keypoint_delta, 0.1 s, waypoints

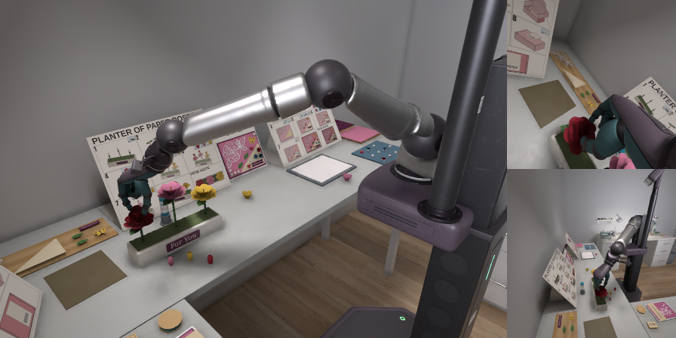R -305 486 780, -5 100 1, -94 -5 35, 17, tips 15 24 124, 15 68 125, 7 44 72, -10 40 64, -22 39 58. Base. Camera 645, -1 44 90, 100 2 0

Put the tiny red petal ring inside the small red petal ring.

R499505499498500504506501501t500502500i500498500m500500500r500500500l500500500 B500499500
